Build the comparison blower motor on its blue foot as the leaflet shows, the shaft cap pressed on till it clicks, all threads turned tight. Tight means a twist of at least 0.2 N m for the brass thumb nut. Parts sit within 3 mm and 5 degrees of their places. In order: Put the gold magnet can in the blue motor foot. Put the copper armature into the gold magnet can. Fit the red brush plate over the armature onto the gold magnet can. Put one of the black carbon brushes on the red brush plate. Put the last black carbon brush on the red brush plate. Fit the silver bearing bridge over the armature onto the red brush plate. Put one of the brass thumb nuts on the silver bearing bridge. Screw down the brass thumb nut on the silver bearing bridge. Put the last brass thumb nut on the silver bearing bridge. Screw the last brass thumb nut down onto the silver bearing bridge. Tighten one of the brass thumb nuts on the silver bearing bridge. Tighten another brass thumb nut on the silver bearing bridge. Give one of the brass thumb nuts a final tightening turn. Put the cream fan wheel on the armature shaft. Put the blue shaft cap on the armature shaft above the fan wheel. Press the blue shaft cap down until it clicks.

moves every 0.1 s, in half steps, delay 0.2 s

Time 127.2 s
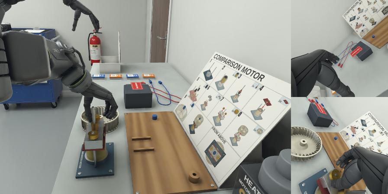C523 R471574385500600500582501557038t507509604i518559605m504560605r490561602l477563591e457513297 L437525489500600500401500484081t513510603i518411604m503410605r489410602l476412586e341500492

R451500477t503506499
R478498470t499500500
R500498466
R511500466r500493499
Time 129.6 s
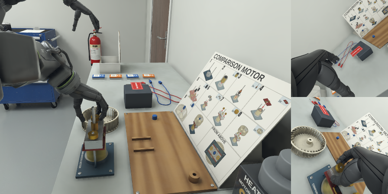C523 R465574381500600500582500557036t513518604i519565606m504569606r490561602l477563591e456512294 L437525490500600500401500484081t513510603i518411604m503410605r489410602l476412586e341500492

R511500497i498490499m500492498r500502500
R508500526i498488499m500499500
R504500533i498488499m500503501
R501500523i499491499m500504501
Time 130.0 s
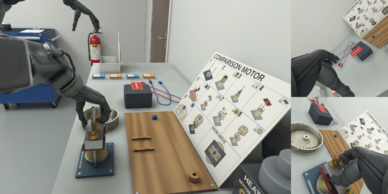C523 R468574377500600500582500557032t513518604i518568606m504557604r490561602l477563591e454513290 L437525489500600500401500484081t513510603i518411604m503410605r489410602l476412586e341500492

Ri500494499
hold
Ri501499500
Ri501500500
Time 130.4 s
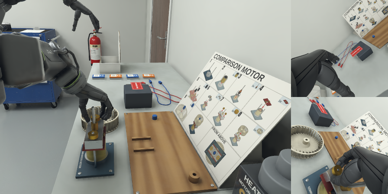C523 R468574382500600500582500557028t513518604i517557605m504561605r490561602l477563591e456513294 L437525489500600500401500484081t513510603i518411604m503410605r489410602l476412586e341500492

Ri501501500
R494498500i500502500
R473498510i500502500
R454498519i500503500e510492528
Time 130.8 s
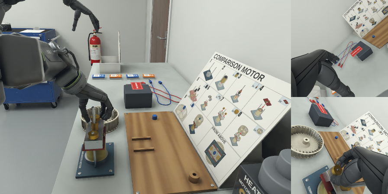C523 R468574382500600500582500557029t513518604i518557605m504561605r490561602l477563591e456513294 L437525489500600500401500484081t513510603i518411604m503410605r489410602l476412586e341500492

R461500510
R481500494
R499500479
R508500469m500496499r500494500
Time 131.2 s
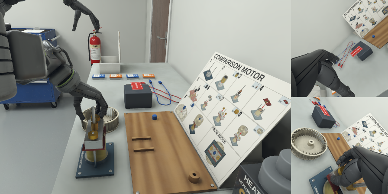C523 R464574384500600500582500557032t513518604i518560605m503564606r489566602l477563591e457512297 L437525489500600500401499484081t513510603i518411604m503410605r489410602l476412586e341499492

R514500465m499494499r500493500
R516500463m499491498r500493499
R518500464m499488498r500498499
R518500470m500488498r500501500
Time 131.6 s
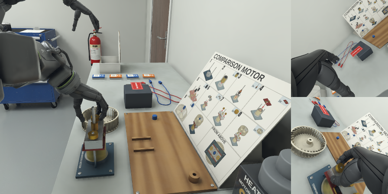C523 R465574381500600500582500557036t513518604i519564605m504568606r489561602l477563591e456513294 L436525490500600500401500484081t513510603i518411604m503410605r489410602l476412586e341499492

R530500497i498491500m500492498
R539500530i498489499m500501500
R529500545i499491499m500505501r500501500e519496546
R508500545i500499500e516494547
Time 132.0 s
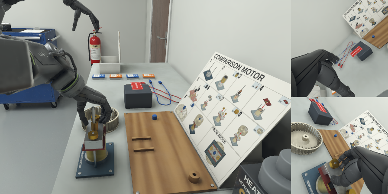C523 R469574378500600500582500557029t513517604i518563606m503556604r489561602l477563591e454513290 L437525489500600500401500484081t513510603i518411604m503410605r489410602l476412586e341499492

R488498536i501502501
R475498532t505506500i501503500
R453498514t508510500i500502500
R439500495t507512500
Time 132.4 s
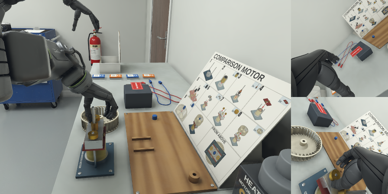C523 R471574384500600499582501557038t506509604i517559605m503561605r489561602l477563591e457513297 L437525489500600500401500484081t513510603i518411604m503410605r489410602l476412586e341500492

R451500477
R478498470t500501500
R502498467t498498500
R511500466r501494499
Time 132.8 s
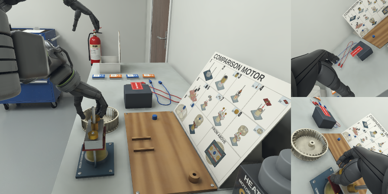C523 R463574385500600500582500557028t515520604i517561605m503561605r489566603l477563591e458513299 L437525490500600499401500484081t513510603i518411604m503410605r489410602l476412586e341500492

R514500465r501493499
R516500465m499492498r501494499e488496473
R516500465i500498500m500490498r500498500
R518500470i499494499m500490498r500501500
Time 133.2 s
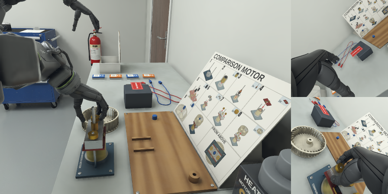C523 R465574381500600500582500557036t513518604i518565606m503568606r490561602l477563591e456513294 L437525490500600500401500484081t513510603i518411604m503410605r489410602l476412586e341500492

R530500499i499490499m500493499
R541500528i499489499m500500501
R529500545i499490499m500503501
R508500545i500499500
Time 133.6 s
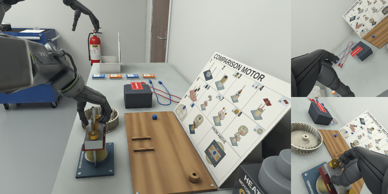C523 R468574377500600500582500557031t513518604i518566606m503558604r490561602l477563591e454513290 L437525489500600500401500484081t513510603i518411604m503410605r489410602l476412586e341499492

R488498538i500502500
R475498532t506506500i500504501m500501500
R453498514t508510500e505494523
R439500495t508512499i500501500e500494506
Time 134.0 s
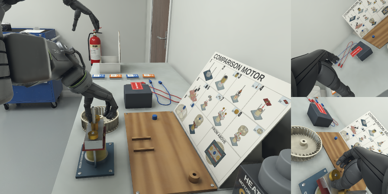C523 R471574385500600500582500557039t506509604i517559605m503561605r490561602l477563591e457513297 L437525489500600500401500484081t513510603i518411604m503410605r489410602l476412586e341499492

R451500477t503506500
R478500470t500501500
R500500466t498498500r500498500
R511500466t498498500r500494500
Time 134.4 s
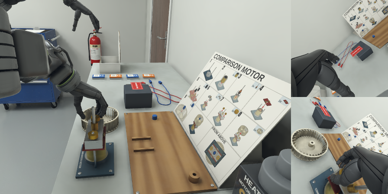C523 R463574385500600500582500557029t515520604i517561605m503561605r490566602l477563591e458512299 L437525490500600499401500484081t513510603i518411604m503410605r489410602l476412586e341499492

R514500465r500493499
R516500465m499492498r500493499
R516500465m499490498r500498500
R518500470i499494500m500490498r500501500
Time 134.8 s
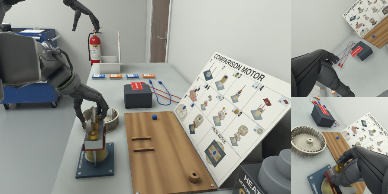C523 R465574381500600500582500557036t513518604i518565606m504568606r490561602l477563591e456513294 L437525490500600500401500484081t513510603i518411604m503410605r489410602l476412586e341499492

R530500497i499490499m501493498
R541500528i499489499m501500500
R529500545i499491499m500503501e519496546
R508500545i500499500e516494547
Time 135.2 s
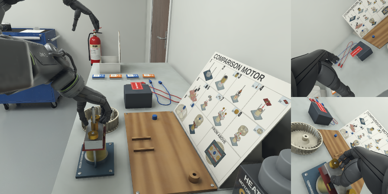C523 R469574378500600500582500557030t513518604i518563605m503557604r490561602l477563591e454513290 L437525489500600500401500484081t513510603i518411604m503410605r489410602l476412586e341499492

R488500538i500502500
R475498532t505506500i500503500
R453498514t508510500
R439500495t508512499
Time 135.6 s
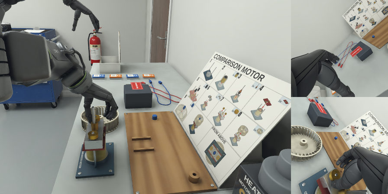C523 R471575385500600499582501557038t507509604i517559605m503561605r490561602l477563591e457513297 L437525489500600500401500484081t513510603i518411604m503410605r489410602l476412586e341500492

R451500477t503506499
R478498470t499500500
R502498467r500498500
R511500466r500494500
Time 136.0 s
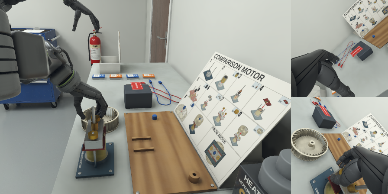C523 R464575386500600500582500557028t515520604i517561605m503561605r490564602l477563591e458513299 L437525490500600499401500484081t513510603i518411604m503410605r489410602l476412586e341500492

R514500465t499499500r500493499e488496467
R516500465m499492498r500494499e488496473
R516500465t500499500i500498500m500490498r500498500
R516500471i499493500m500490498r500501500
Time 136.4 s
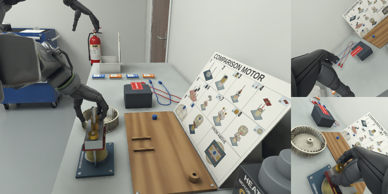C523 R465574381500600500582500557036t513518604i518565605m503568606r490561602l477563591e456513294 L437525490500600500401500484081t513510603i518411604m503410605r489410602l476412586e341500492

R511500497i499490499m500493498
R508500526i499488499m500499500
R504500533i499489499m500503501
R501500523i500491499
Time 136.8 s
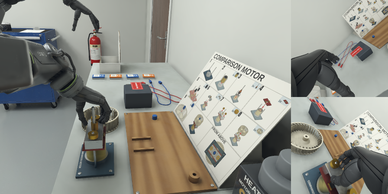C523 R468574378500600500582500557031t513518604i518566606m503557604r490561602l477563591e454513290 L437525489500600500401500484081t513510603i518411604m503410605r489410602l476412586e341499492

hold
Ri500498499
hold
Ri500501500
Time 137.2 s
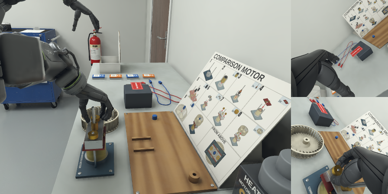C523 R468575382500600500582500557028t513517604i517556605m503561605r490561602l477563591e456513295 L437525489500600500401500484081t513510603i518411604m503410605r489410602l476412586e341499492

R486498504i500502500
R460498514
R454498512i500503501
R471500499i500503501
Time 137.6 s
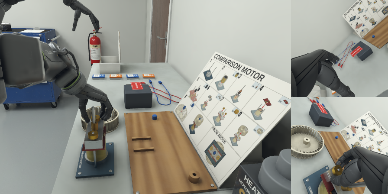C523 R467575382500600500582500557029t513517604i517558605m503561605r490561602l477563591e456513295 L437525489500600500401500484081t513510603i518411604m503410605r489410602l476412586e341499492

R492500485r500499500e496496488
R504500474m501495499r501495500e491496476
R511500468m500494499r501494500e488496471
R514500465m500491498r501494500
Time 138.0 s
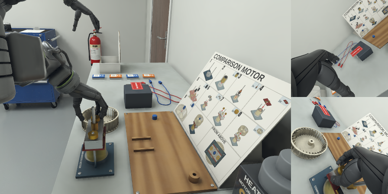C523 R464574383500600500582500557033t513517604i517561606m504566606r489566602l477563591e457513296 L437525490500600500401500484081t513510603i518411604m503410605r489410602l476412586e341499492

R516500465m499489497r500495499
R516500463i499495499m499488497r500500499
R523500482i499492499m500490497r500502500
R537500514i499489498m500497499
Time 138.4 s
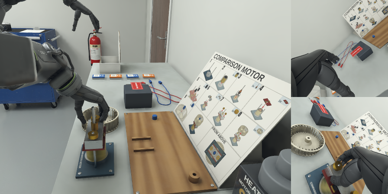C523 R466574379500600500582500557035t513517604i518568606m503563605r490559602l477563591e455512292 L437525489500600500401500484081t513510603i518411604m503410605r489410602l476412586e341500492

R536500539i500490498m500503501
R519500546i500495499m500505502
R497500541i500501501
R484498535i500503501
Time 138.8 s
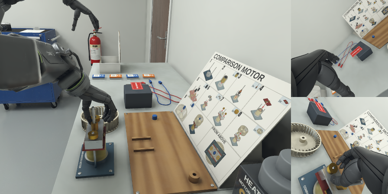C523 R472575381500600500582500557029t512517604i518558604m503558604r490561602l477563591e455513292 L436525489500600500401500484081t513510603i518411604m503410605r489410602l476412586e341500492

R465498522t506508500i500503501e508494528
R444500505t508511500e503492509
R442500485t506512499
R463500473t501503500
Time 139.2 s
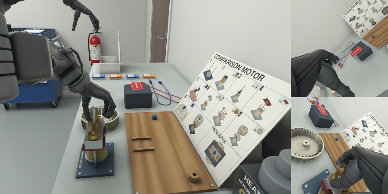C523 R469575386500600500582500557034t511514605i518561605m503561605r490561602l477563591e458513299 L437525489500600500401500484081t513510603i518411604m503410605r489410602l476412586e341500492

R492498468t499499500
R507500466
R513500466r500493499
R516500465t499499500m499493499r500493499
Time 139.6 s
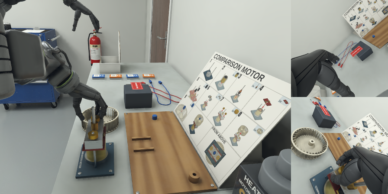C523 R464575383500600500582500557032t514519604i518561605m504566606r490567603l477563591e457512297 L437525490500600500401500484081t513510603i518411604m503410605r489410602l476412586e341499492

R516500465m499490498
R516500465m500489498r499500500
R523500482i498492499m500491498r500502500
R537500514i498489499m500498500
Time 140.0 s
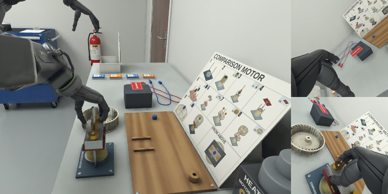C523 R466575379500600500582500557035t513518604i519569606m503562605r490560602l477563591e455513292 L437525489500600500401500484081t513510603i518411604m503410605r489410602l476412586e341499492

R536500539i499489498m500503500e517496544
R519500546i500496499m500504501e518492548
R497500541i501501500
R484498535i501503501
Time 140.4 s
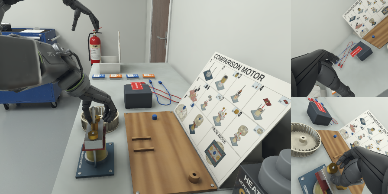C523 R472575381500600500582500557029t512517604i517558604m503559605r490562602l477563591e455513292 L437525489500600500401500484081t513510603i518411604m503410605r489410602l476412586e341499492

R480498517t506508500
R481498487t508511500
R487500470t508513500i500501500
R493500470t504510499
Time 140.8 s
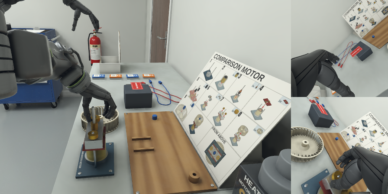C523 R470575385500600500582500557037t510511605i518560605m503561605r490562602l477563591e457512299 L437525489500600500401500484081t513510603i518411604m503410605r489410602l476412586e341499492

hold
hold
Rt498502500
Rt497501500
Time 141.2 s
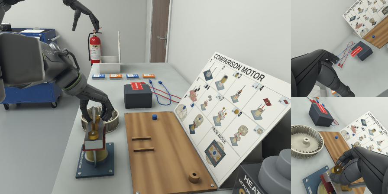C523 R468575382500600500582500557027t517521604i518561605m503561605r490562602l477563591e456513295 L437525489500600500401500484081t513510603i518411604m503410605r489410602l476412586e341499492

Rt497500500
R499496497500502500500t496499500
R499490496500514500500
R499484497500530500500t497499500
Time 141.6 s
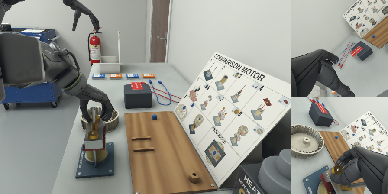C523 R468575382500600500582500557028t515521604i518561605m503561605r490562602l477563591e456513295 L437525489500600500401500484081t513510603i518411604m503410605r489410602l476412586e341499492

R498478499500540500500t499498500e505472535
R498476499500546500500t500497500e503452543
R497476497500548500500t501498500e498438546
R499476491501546498500e493440546
